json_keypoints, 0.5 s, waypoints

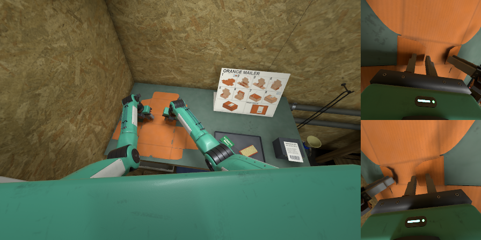R 650 54 31, 20 32 -93, -18 -92 -35, 25. L 672 175 32, 7 -38 -92, -17 -92 36, 25. Base. Head -3 58. Camera 124 -3 851, 53 -3 -85, -5 -100 0
{"right": {"points": [626.5, 15.5, 142.5, 653.9, 74.6, 39.2, 645.9, 32.8, 23.2]}, "left": {"points": [662.6, 221.1, 142.2, 667.8, 155.0, 39.7, 675.4, 196.0, 23.4]}, "base": [0.0, 0.0, 0.000], "head": [-0.051, 1.005]}

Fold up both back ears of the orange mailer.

{"right": {"points": [586.5, -18.3, 180.3, 610.0, 23.3, 66.0, 598.4, -37.0, 58.4]}, "left": {"points": [637.1, 267.4, 180.1, 645.2, 218.5, 66.6, 656.4, 278.7, 58.2]}, "head": [-0.049, 1.005]}
